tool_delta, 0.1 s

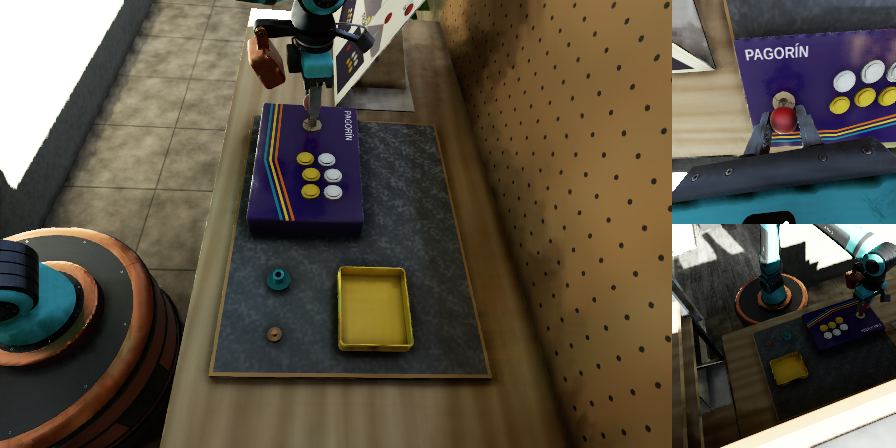R -8 482 603, 0 100 0, 18 0 -98, 33. Camera 600, 6 83 56, 100 -8 0

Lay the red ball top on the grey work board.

R500500498500500500491
